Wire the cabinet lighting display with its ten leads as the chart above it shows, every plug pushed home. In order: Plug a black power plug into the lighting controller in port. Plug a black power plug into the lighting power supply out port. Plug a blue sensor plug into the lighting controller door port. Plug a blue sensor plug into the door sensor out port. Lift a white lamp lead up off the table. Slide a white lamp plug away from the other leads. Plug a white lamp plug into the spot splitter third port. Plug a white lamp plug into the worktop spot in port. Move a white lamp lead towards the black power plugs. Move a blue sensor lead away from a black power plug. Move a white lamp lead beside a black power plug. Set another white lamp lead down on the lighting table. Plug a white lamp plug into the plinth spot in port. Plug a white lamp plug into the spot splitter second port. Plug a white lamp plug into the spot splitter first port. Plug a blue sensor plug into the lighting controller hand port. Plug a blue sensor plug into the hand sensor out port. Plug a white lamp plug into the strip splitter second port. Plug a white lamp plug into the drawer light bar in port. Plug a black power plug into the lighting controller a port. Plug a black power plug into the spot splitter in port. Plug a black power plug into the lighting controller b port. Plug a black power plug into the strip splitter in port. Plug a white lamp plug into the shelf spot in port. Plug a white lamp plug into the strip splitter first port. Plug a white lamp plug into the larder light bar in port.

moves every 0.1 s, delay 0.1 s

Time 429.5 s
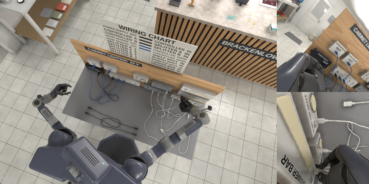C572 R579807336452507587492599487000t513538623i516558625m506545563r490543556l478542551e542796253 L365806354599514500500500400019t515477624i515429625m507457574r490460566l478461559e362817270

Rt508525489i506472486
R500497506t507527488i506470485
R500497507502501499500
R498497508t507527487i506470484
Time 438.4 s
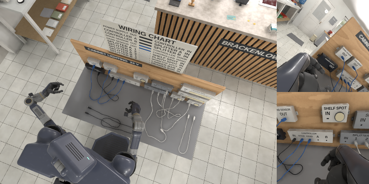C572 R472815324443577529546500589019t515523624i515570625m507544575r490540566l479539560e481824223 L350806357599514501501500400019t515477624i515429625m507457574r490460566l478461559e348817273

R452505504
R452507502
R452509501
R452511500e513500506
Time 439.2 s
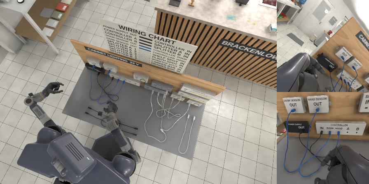C572 R429824325443577529546500589019t515523624i515570625m507544575r490540566l479539560e489823232 L350806357599514501501500400019t515477624i515429625m507457574r490460566l478461559e348817274

R453515496
R453516496
R454517496e494491539
R458518496e489491534
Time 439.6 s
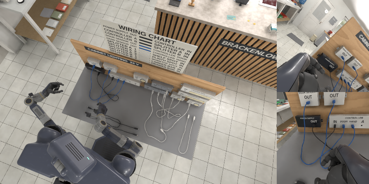C572 R408832325443577530546500589019t515523624i515570625m507544575r490540566l479539560e489820249 L350806357599514501501500400019t515477624i515429625m507457574r490460566l478461559e348817273

R464520497e486493525
R477521497e490497512
R491520498
R499512498
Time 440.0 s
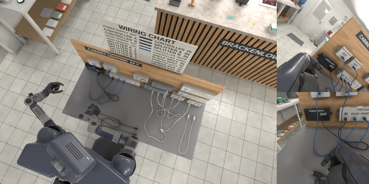C572 R397841324443577530546500589019t515523624i515570625m507544575r490540566l479539560e485818255 L350806358599514501501500400019t515477624i515429625m507457574r490460566l478461559e348817273

hold
hold
R500500499
hold
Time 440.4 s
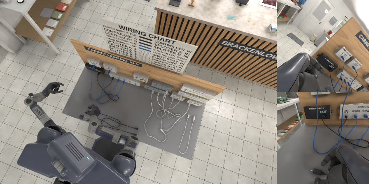C572 R397842324443577530546500589019t515523624i515570625m507544575r490540566l479539560e485819255 L350806357599514501501500400019t515477624i515429625m507457574r490460566l478461559e348817273

R500500500
R499502504500499500500
R498505508500498500500t501502500i500498500
R499509506501498500500t501506499i501495499m500500499r500500499
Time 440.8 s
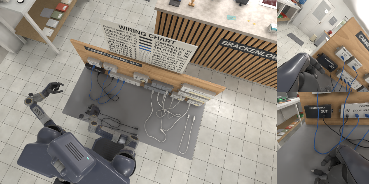C572 R396844326443577529545500589018t515524624i515570625m507544575r490540566l479539560e485818256 L350806357599514501501500400019t515477624i515429625m507457574r490460566l478461559e348817273

R500511501t501504500i500498500
R501510498500499500500t500504499i500497499
R501507499t501511498i501490498m500500498r500501498l500501498
R501504499t500501500i500499500m499500501r500500501l500501500
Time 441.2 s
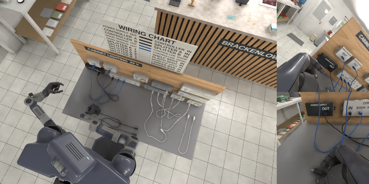C572 R396848327442577528543500590009t516530624i516565624m507544573r490540565l479539559e485819255 L350806357599514501501500400019t515477624i515429625m507457574r490460566l478461559e348817273

Rt501508498i501493499m500500499r500500499l500500499
Rt499493502i499505502m500500502r500500501l500500501
Rt498498501i499501501m500500501
Rt498499501i499500501
Rt499503500i500497500
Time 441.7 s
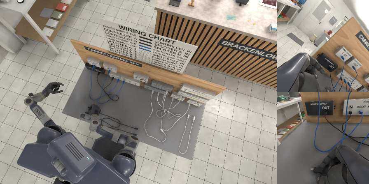C572 R396848327442577528543500590007t516532624i516564625m506544574r490540566l478540559e485819255 L350806357599514501501500400019t515477624i515429625m507457574r490460566l478461559e348817273

Ri500496500
Rt499504500i500495500
Ri500496500
Rt499501500i501495500
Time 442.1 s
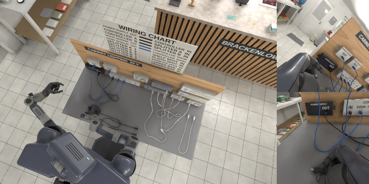C572 R396848327442577528543500590002t516534624i516560626m506544574r490540566l478540559e485819255 L350806357599514501501500400019t515477624i515429625m507457574r490460566l478461559e348817273

Rt500507498i501492497m500500499
Rt501516494i503484493m500500497r500500497l501500498
Rt502524490i504478489
Ri503479491m500500497r500500497l501500497
Rt500520492i503481492m500500497r500500497
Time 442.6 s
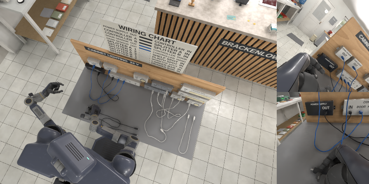C572 R396848327442577528543500590000t517535624i516558625m506544572r490540564l479540558e485819255 L350806357599514501501500400019t515477624i515429625m507457574r490460566l478461559e348817273

Rt501522491i501479490m500500497l501500498
Rt503520492i494479490m500500497r500500497l500500498
Rm500500497r500500497l500500498
Rm500500497l500500498
